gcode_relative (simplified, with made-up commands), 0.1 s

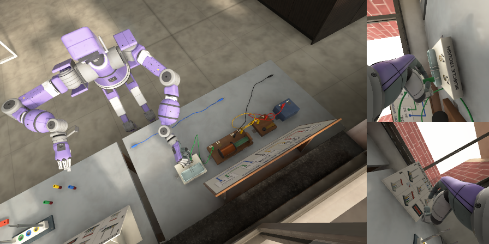R 547 -364 243, 50 -41 -77, 87 17 47, 13, tips 17 27 107, 17 67 108, 6 43 74, -10 40 66. L 767 203 75, 58 67 -47, -77 64 -5, 2, tips 18 -34 106, 18 -57 108, 7 -45 63, -10 -43 55. Base. Camera 1081 123 1158, -45 12 -88, 46 88 -12

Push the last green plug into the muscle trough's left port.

T1 G91 G1 X0.0 Y0.0 Z0.0 A0.0 B0.0 C0.0 S13.1
T2 G91 G1 X0.0 Y0.2 Z-4.4 A0.0 B0.0 C0.0 S0.0
